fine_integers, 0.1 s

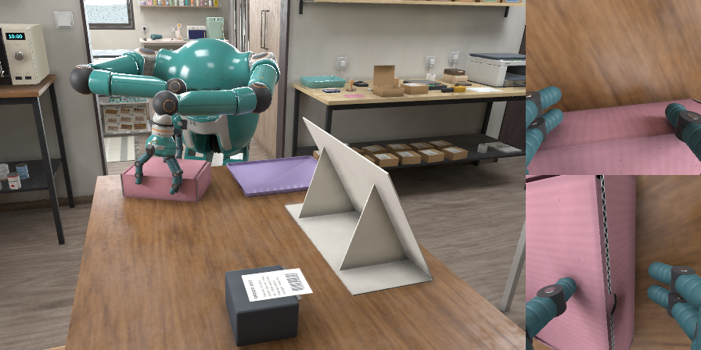R 470 -17 72, 44 1 -90, -90 0 -44, 65, tips 0 -43 146, 12 39 146, -12 39 147. L 639 0 58, 14 -14 -98, -12 -99 12, 94, tips 0 57 145, 12 -55 146, -12 -55 147. Base. Camera 1697 445 545, -92 -12 -38, -13 99 2
47036,-1690,7171,-19689,19552,-4433,6531,0,-4301,14578,1152,3947,14643,-1151,3933,14655,63850,3,5758,29985,-1634,2208,9440,0,5675,14538,1151,-5457,14632,-1152,-5492,14725,0,0,0

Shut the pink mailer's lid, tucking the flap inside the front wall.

46940,-1650,6269,-19715,19577,-4392,6322,0,-4009,14583,1151,3983,14646,-1152,3969,14658,63822,18,5709,29990,-1630,2208,9464,0,5657,14530,1151,-5490,14629,-1152,-5517,14628,13,10,0
